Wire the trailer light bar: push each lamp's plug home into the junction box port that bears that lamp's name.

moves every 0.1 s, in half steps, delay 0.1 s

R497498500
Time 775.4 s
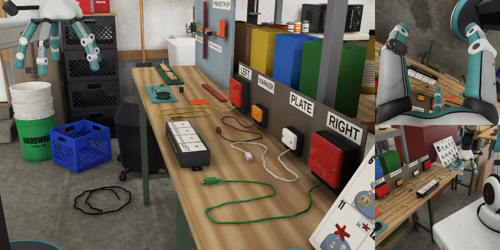C519 R429538461500600500514500599158t500410647i585472647m553573647r447573647l415472647e365414511

Ri502499499l498499499
Ri510497495l490497495
Ri519494489l481494489
Ri518494489l482494489
Ri516495489l484495489
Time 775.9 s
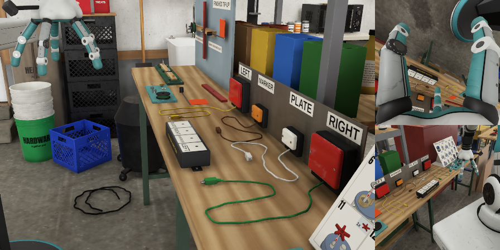C519 R429538461500600500514500599158t500410647i601467638m553573647r447573647l399467638e365414511

Ri512496491l488496491
hold
hold
R497498500500494500500
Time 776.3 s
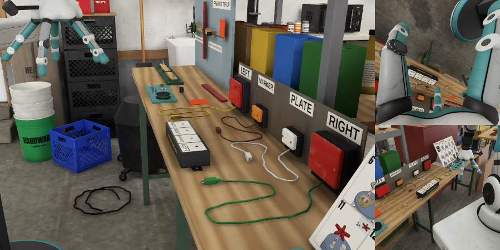C519 R429538461500600500514500599158t500410647i613463629m553573647r447573647l387463629e365414511

R497498500500466500500t500504500m498497500r502497500
R497496500500436500500t500507500m496494500r504494500
R499494502500424500500t500510500m494492500r506492500
R499494502500426500500t500510500m494492500r506492500
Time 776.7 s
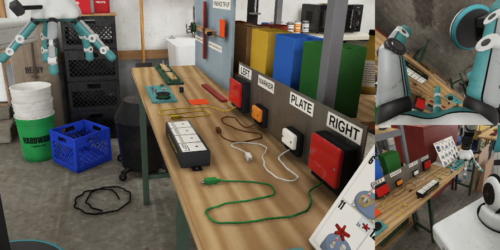C519 R429537461499600500474500597149t500417647i613463629m549567647r451567647l387463629e364414511

R497496500500454500500t500509500m494492500r506492500
Rt500507500m494491500r506491500
R497498500501498498500t500505500m494491500r506491500
Rt500505500m494491500r506491500
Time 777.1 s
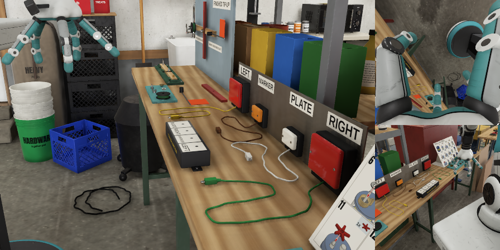C519 R429537461500600500455500589125t500428647i613463629m541556647r459556647l387463629e364414512

Rt500506500m493491500r506491500
Rt500507500m493491500r507491500
Rt500508500m493491500r507491500
Rt500508500m493491500r507491500
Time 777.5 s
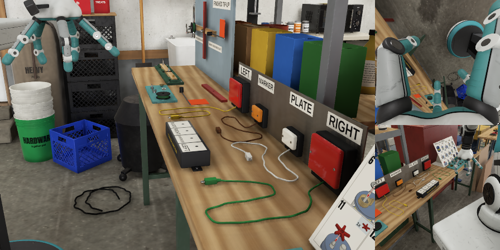C519 R429537461500600500455500589102t500436647i613463629m533546647r467546647l387463629e364414512

R496498499t500508500m493491500r507491500
Rt500508500m493491500r507491500
Rt500509500m493490500r507490500
Rt500510500m493490500r507490500
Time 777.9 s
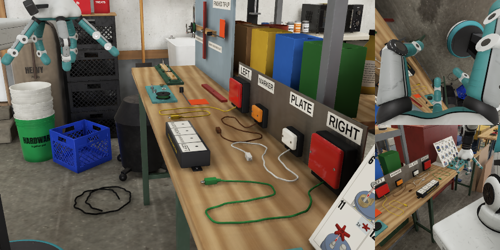C519 R429537461500600500455500589077t500446647i613463629m525535647r475535647l387463629e364414512

Rt500510500m493490500r507490500
Rt500511499m493490499r507490499
Rt500511499m493490499r507490499
Rt500511500m497495500r504495500 B501497500
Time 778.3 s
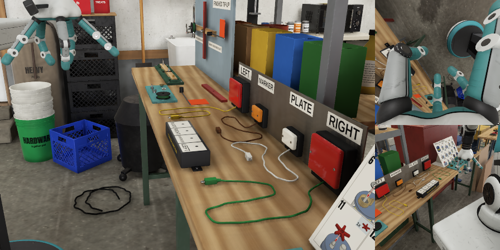C519 R429537461500600500455500589049t500459646i613463629m517523647r483523647l387463629e364414512

Rt500511500m497496500r503496500 B505491500
Rt500511500m498497500r502497500 B511482500
Rt500511500r502497500 B517472500
Rt500504498i499500501m496495498r504495498l501500501 B521463500
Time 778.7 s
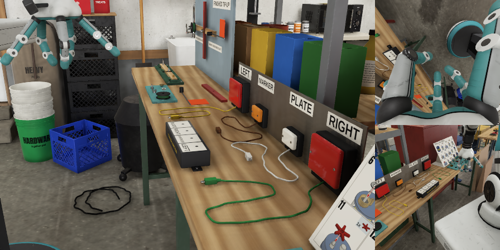C519 R431536454500600500455500589033t500473647i613463629m514519647r486519647l387463629e367414504

Rt500515492i497501503m490486492r510486492l503501503 B525456500
Rt500502500i500501500m500500501r500501500l500501500 B528451500
Rt500504499i500501500m498498499r502497499l500501500 B530447500
Rt500511495i498501502m494493495r505493495l502501502 B532445500
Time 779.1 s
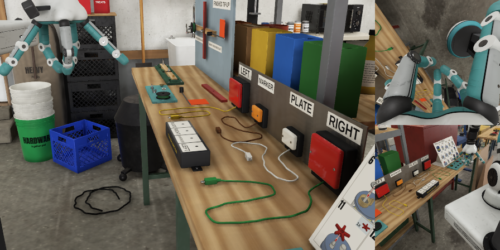C519 R440537431500600500455500589020t500480644i610465632m510514645r490514644l390465632e376414481

Rt500497503i502499497m503504502r497504503l498499497 B533443500
Rt500494504r495507503 B532444500
B531445500
Ri502499498l498499498 B529449500
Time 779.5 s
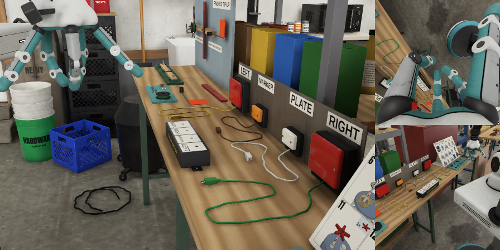C519 R451537403500600501455499589026t500479646i609465633m512516646r488517646l391465633e387414454

B527454500
B523460500
Ri504499496l496499496 B519467500
B514475500
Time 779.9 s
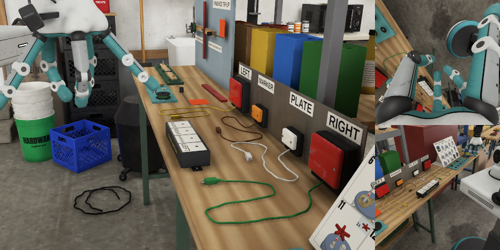C519 R459537384500600501455499589028t500478646i609465633m513518647r487518646l391465633e394414435

B509484500
hold
hold
hold
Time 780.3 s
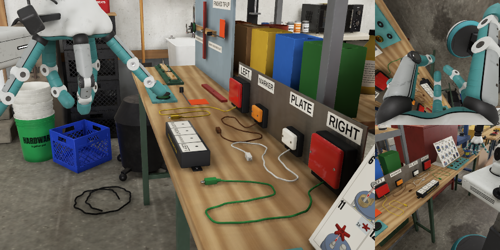C519 R460537380500600501455499589028t500478646i609465633m513518647r487518646l391465633e396413431

hold
hold
hold
hold
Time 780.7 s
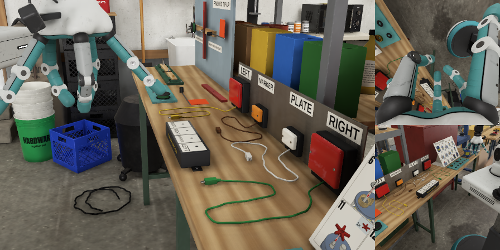C519 R461537380500600500455500589028t500478646i609465633m513518647r487518646l391465633e396414430

hold
hold
R527516536500488500500m501501500
R556534570500478500500
R570542584500474500500
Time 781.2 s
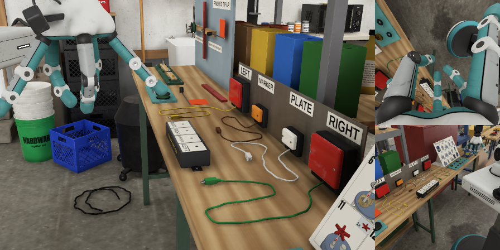C519 R465539385500600501450499586029t500478646i609465633m513518647r487518646l391465633e400415431

R572542586500472500500
R571542587500472497500
R571542587500472497500
R569542586501472498500
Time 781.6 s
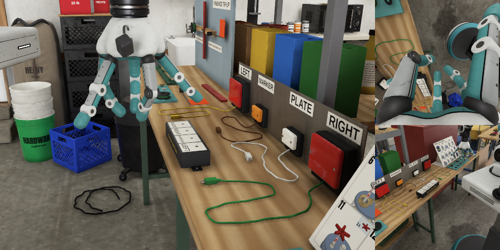C519 R481549404500600500433500574029t500478646i609465633m514519647r487518646l391465633e412420435

R570542584501474498500
R570542584501474498500
R570542584501472498500
R570542584501472498500
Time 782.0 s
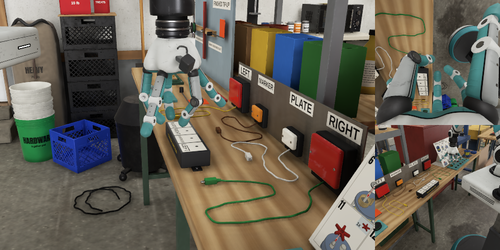C519 R496559424499600500419500558029t500478646i609465633m514519647r487518646l391465633e425428440

R570542584501472498500
R570542584501472498500
R570542584500474497500
R570540584500474497500
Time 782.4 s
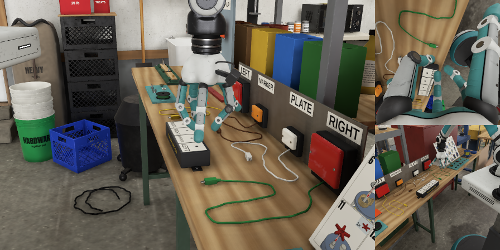C519 R512569443499600500408499540029t500478646i609465633m514519647r487518646l391465633e438440449

R569540583501472498500
R570542582501472498500
R569542580501474498500
R561544574501476498500
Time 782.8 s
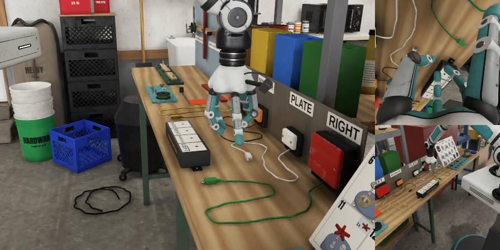C519 R528579462499600499402499520029t500478646i609465633m514519647r487518646l391465633e448456458

R550546562501480498500
R534546541501486498500
R517544520501492498500
R506528505
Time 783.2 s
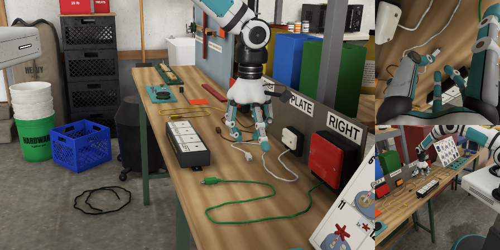C519 R538589474499600500400499506029t500478646i609465633m514519647r487518646l391465633e454471463

R500508500
hold
hold
hold
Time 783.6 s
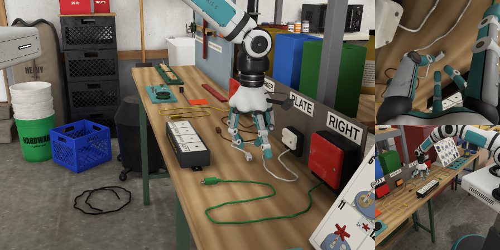C519 R538592475500600500400500506029t500478646i609465633m514519647r487518646l391465633e454472463

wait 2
R497498497
R498498496
R498496496
hold
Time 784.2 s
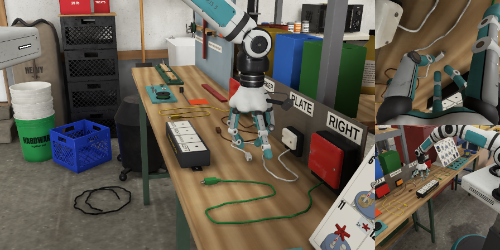C519 R538592475500600500400500506029t500478646i609465633m514519647r487518646l391465633e454472463

hold
hold
R499516502i502499498l498499498
R497534503
R496540502
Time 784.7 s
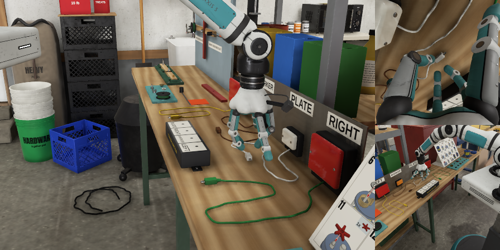C519 R538596475500600500400500506029t500478646i608465633m514519647r487518646l392465633e455475463

R497532500
R496518499i504499496l496499496
hold
Ri503499498
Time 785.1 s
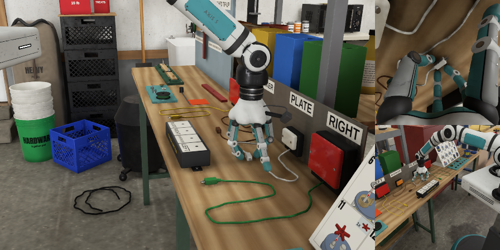C519 R538600475500600500400500506029t500478646i608465633m514518646r487518646l392465633e455479464

hold
Rt500501500i504498496m499499500
Rt500504500m497497500r502497500
Ri502499498
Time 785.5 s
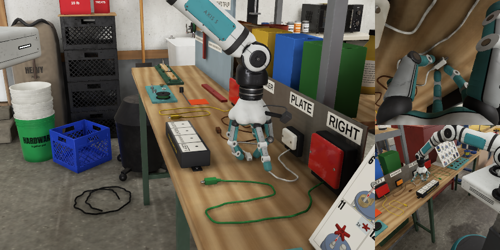C519 R538600475500600500400500506027t500479646i612463630m513517646r487518646l392465633e455479464

Rt500504500m497496500
Rt500504500m497496500r502497500
Rt500504500r502497500
Rt500504500m497496500r502497500
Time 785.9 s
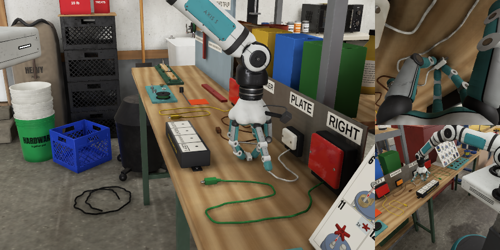C519 R538600475500600500400500506017t500484646i613463629m509513646r489515646l392465633e455479464

Rt500504500m497496500r503496500
Rt500504500m497496500
Rt500499500m501500500r503496500
R498502499t500503498m498497498r501498498l496498496
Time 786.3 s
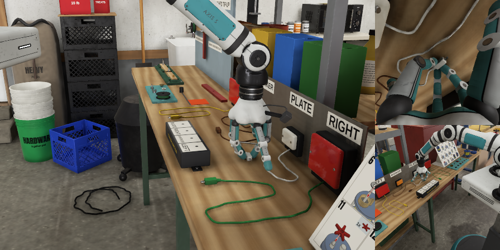C519 R538600475500600500400500506012t500486647i613463629m508511647r491512647l392465633e455479464

Rt500509494i496501503m495493495r504494495l498499498
Rt500515491i494502505m492489492r506491493l501500501
Rt500515491i494502505m492489492r507490493l504501504
Ri494502505l506502504
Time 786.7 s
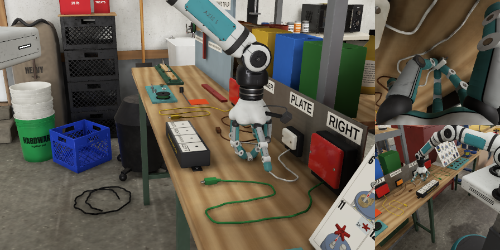C519 R539600475500600500400500506009t500487646i608465633m507510646r492511645l393465635e455479464

Ri494502505m493489493l505502504
Rt500514492i494502504l506502504
Ri494502504l506502504
Ri494502504
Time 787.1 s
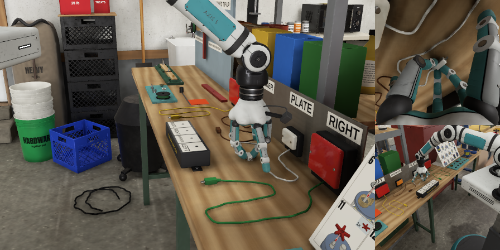C519 R539600475500600500400500506009t500488646i600467639m507510646r492511645l401468640e455479464

R496494499i494502504l505502503
R496470499i493502504l505501503
R493442505501506498500t500509495i494502503m495492495r504494496l504501502
R484426523500528497500i495502502l503501501
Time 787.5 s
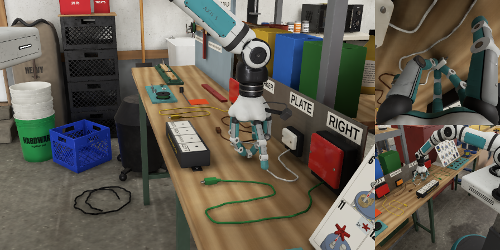C519 R538594476500600500400500507010t500488646i593469643m507510646r492511645l406469643e454473464

R470428543500550497500i496502502l502501501
R460450558503566497500t500511494r504493496l503501501
R455476567504576495500t500512493m494490494r505492495l503501501
R454492568504580495500t500514492m493489493r506491494
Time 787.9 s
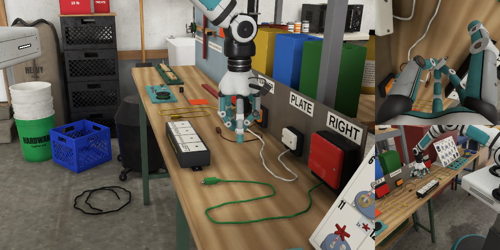C519 R530584488504600500415503552010t500487646i589471645m507510646r492511646l410471645e448459470

R454496568505582497500r506490494
R454498568507582498500
R454498568507582498500m493488493
R451502568508582496500
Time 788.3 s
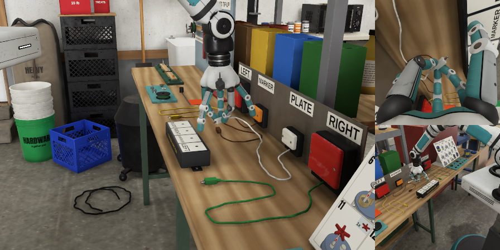C519 R520584503507600501462501592009t500488646i589471645m507510646r492511646l411471645e443454477

R454506565508578496500
R463518550507560498500
R478528533504540498500
R489522514503522500500
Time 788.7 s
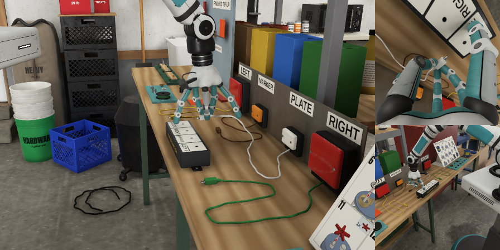C519 R513588515510599502507497600009t500488646i589471645m507510646r492511646l411471645e440453484

R495506503
hold
hold
hold
R497500497i507498496r498503500l493498496
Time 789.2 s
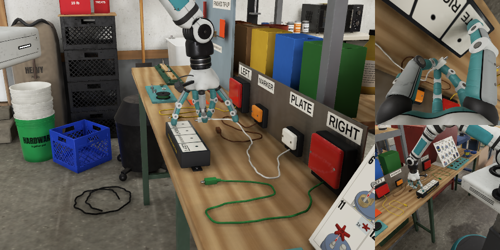C519 R512589516509600502510497599009t500488646i589469645m507510646r492511646l411471645e441454484

Ri509497495l491497495
Rm494488492r498503500
Ri508497495m494486491r497503500l492497495
Ri508497494r497503500l492497495
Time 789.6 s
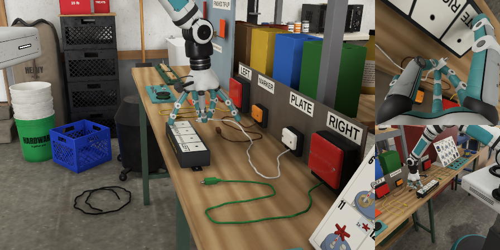C519 R512589516509600502510497599012t500490645i598466640m507512647r490515646l402468640e440454484

Rt500511493i508498495l493498495
Ri507498495r499502500l494498495
Ri505499496l495499496
hold
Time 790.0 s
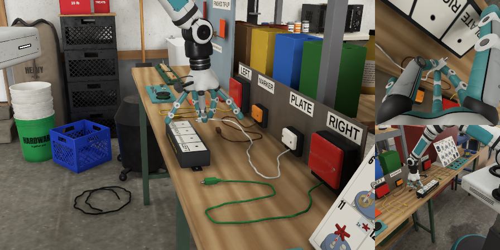C519 R512589516510600502510497599014t500490645i607464634m507512647r487517646l394466634e440454484

hold
R495506493499500494500
R492514488500500490500
R488514490
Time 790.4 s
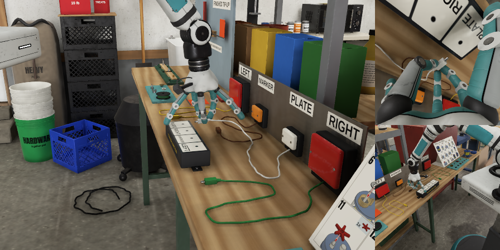C519 R512591515513599502510496599014t500490645i610463631m507512647r487517646l392465633e440453484

R489510494i501499498l496498496
R490504497
R490498497500500503500
R491490498499500504500
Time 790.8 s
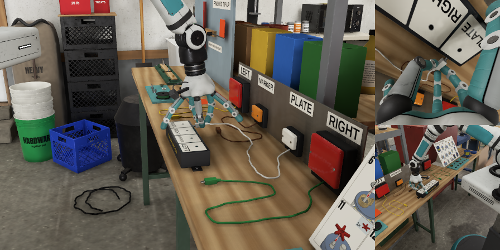C519 R510592514513599503510496599014t500490645i609463630m506513647r487517646l389464630e440453484

R491488498499500507500
R490486497499500507500i501500499
R488486495498500509500
R487488497498500509500
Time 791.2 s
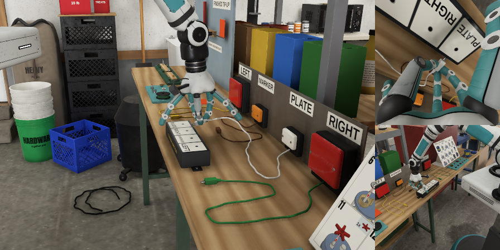C519 R508590513508600501510498599014t500490645i609463631m504514647r487517646l389464629e440452484

R487488497498500509500
R485490496498500509500
R485492496498500509500
R491490498
